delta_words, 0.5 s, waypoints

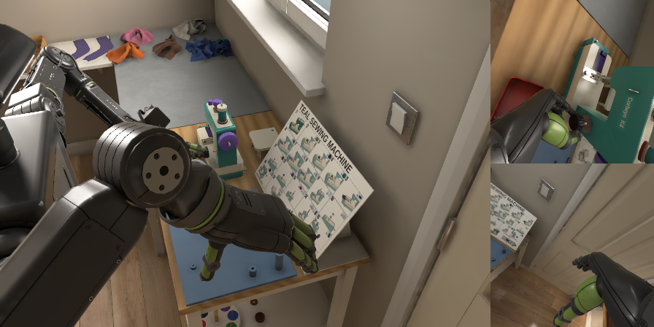R 6 419 313, 0 100 0, 96 0 29, 96, tips 15 -12 123, 21 106 124, 4 106 125, -13 107 122, -28 104 102. L -146 822 1036, 99 16 0, 14 -87 -48, 17, tips 15 -24 124, 15 -68 125, 6 -45 63, -10 -43 56, -22 -42 51. Base. Camera 930, -1 64 77, 100 1 0

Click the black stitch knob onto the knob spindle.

R right 1 tipaway 0 L right 4 away 2 tipaway 0 close 15t502478494i503520493m500501501r500500500l501502501 B500499500
